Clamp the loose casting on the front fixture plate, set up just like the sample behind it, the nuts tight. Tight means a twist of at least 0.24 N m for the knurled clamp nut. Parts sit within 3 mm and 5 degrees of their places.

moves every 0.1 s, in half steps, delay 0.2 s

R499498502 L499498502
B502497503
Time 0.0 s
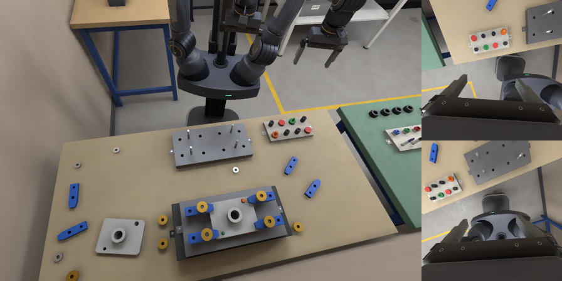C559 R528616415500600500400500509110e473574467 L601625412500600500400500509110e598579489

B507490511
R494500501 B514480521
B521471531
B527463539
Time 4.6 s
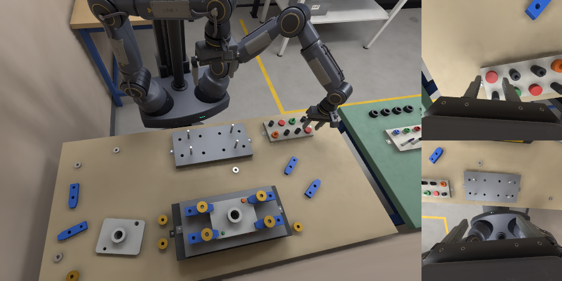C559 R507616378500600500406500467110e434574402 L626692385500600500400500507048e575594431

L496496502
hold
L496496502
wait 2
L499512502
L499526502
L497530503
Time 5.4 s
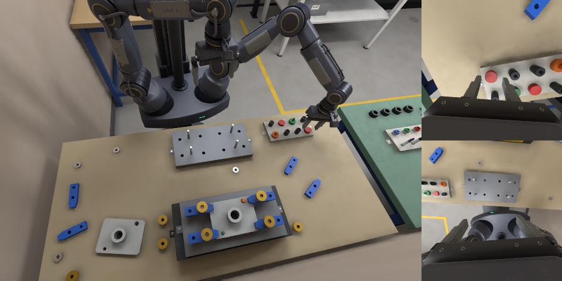C559 R507616378500600500406500467110e434574402 L625691385500600500400500507048e575594431

L497522503
L497512503
hold
hold
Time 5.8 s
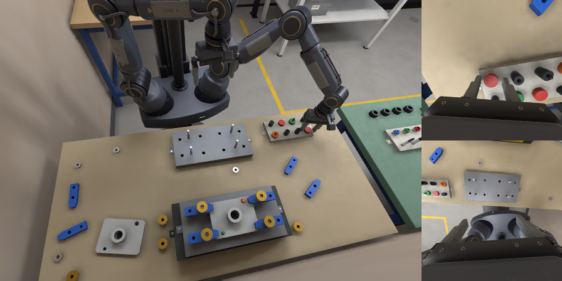C559 R507616378500600500406500467110e434574402 L625697385500600500400500507048e577596430

L497498500500500500460
L497498500500500500460
L497498500500500500460
hold
L499496502500500500460
L496498502500500500469
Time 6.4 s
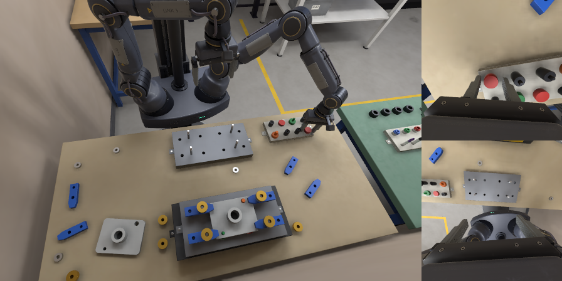C559 R507616378500600500406500467110e434574402 L625698385500600500400500507048e577596429

hold
hold
hold
hold
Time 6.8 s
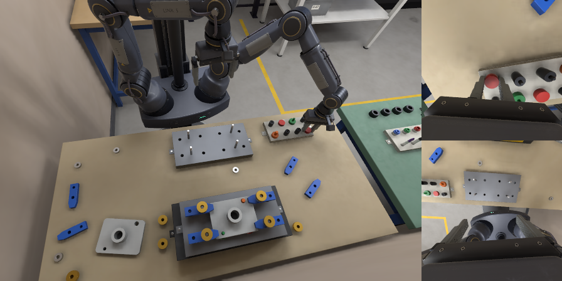C559 R507616378500600500406500467110e434574402 L626698385500600500400500507031e577596429

R487494487 L497480500
R474494471500500500460 L494458501
R458510450500498500460 L479436493
R448530434500496500460 L460428485
R444542426 L434442477
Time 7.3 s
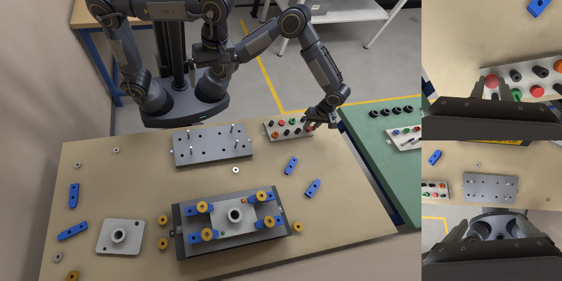C559 R504616373500600500406500466110e433574401 L625692385500600500400500507031e575595431

R444548423498498499500 L410460470
R444550426498498499500 L400480470
R443550425500498500500 L395492470
R444550426500498500500 L395498473
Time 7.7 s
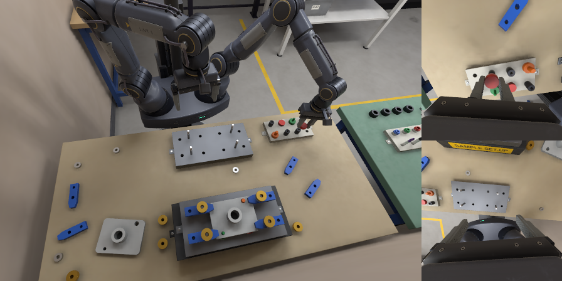C559 R492626357500600500407500464110e426575398 L609682379500600500400500507031e567588434

R443550425498496499467 L392500474
R444550426 L394500478
R443552425499498502500 L390502479
R446550427499498502500 L395500483
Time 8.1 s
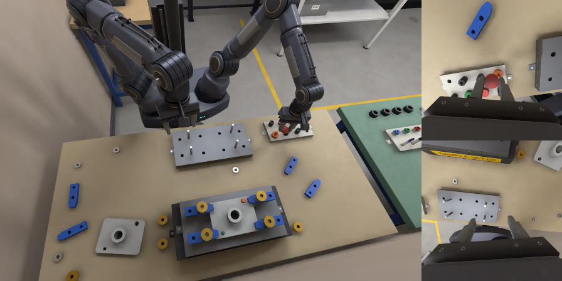C559 R480637340501600500407501462070e423576394 L586682373500600500400500507031e561584436

R444550426 L392500486
R446550427498498499500 L392500489
R443550425498496499500 L388502491
R446548427 L391502494
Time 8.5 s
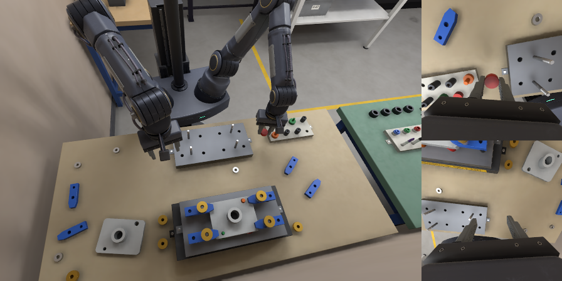C559 R468648323500600500408500461068e424577388 L563682370500600500400500507031e557582436

R447550426499498502500 L392500496
R447550426499498502500 L392500499
R446550427500496500500 L394502503
R444550426 L392502505
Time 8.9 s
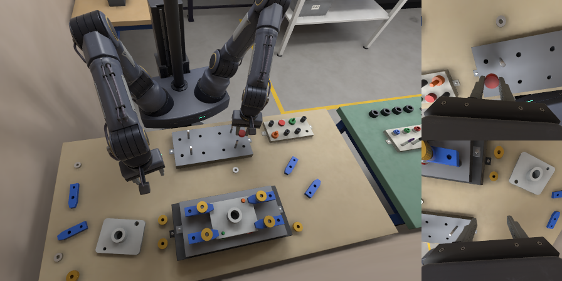C559 R458658309500600500409500459068e427581378 L542683368500600500400500507031e553580433

R444550426497498500500 L393502508
R446550427497498500500 L393504510
R447550426 L396508513
R449552427498498499500 L412516513
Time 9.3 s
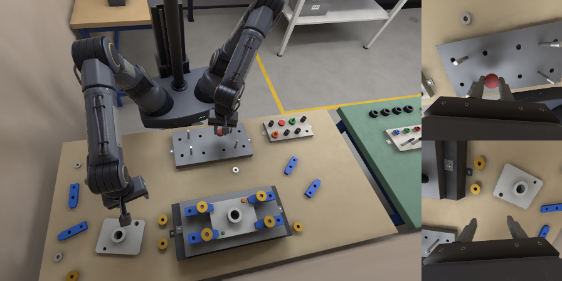C559 R444671290500600500410500457068e429589365 L516684369500600500400500507031e547580427

R452554432498496499500 L429520511
R459550443 L457522508
R469546456499498502500 L482522506e493508474
R482536475 L497514503e503506484
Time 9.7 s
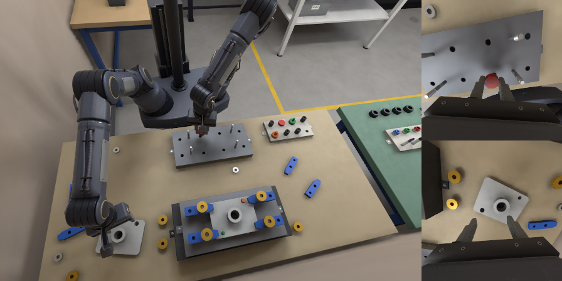C559 R433683274501600501411501455068e428602351 L498688371500600500400500507031e539580419

R492524488
R497510497
hold
hold
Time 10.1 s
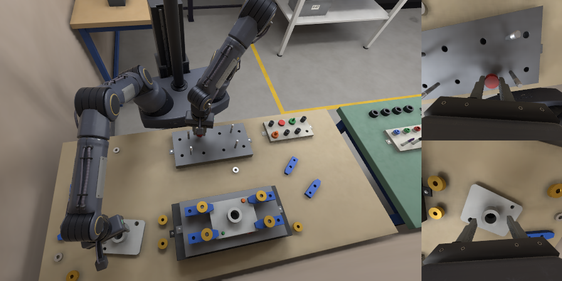C559 R429691269500600500411500454068e427610344 L496690372500600500400500507031e538581415

R502498501
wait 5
R502496504 L503500503
R502494504
hold
